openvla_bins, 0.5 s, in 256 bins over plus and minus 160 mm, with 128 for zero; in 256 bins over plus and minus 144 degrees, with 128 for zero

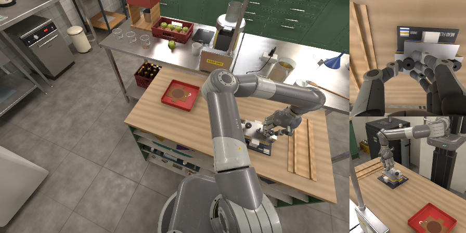R 541 82 861, 0 55 83, -93 -31 21, 27, tips 0 -24 176, 30 19 177, 0 27 179, -30 17 177. Base. Camera 1730, 0 -55 -84

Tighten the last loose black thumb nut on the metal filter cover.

128 128 128 128 128 128 22 128 123 129 128 129 128 128 133 129 128 129 129 128 128 128
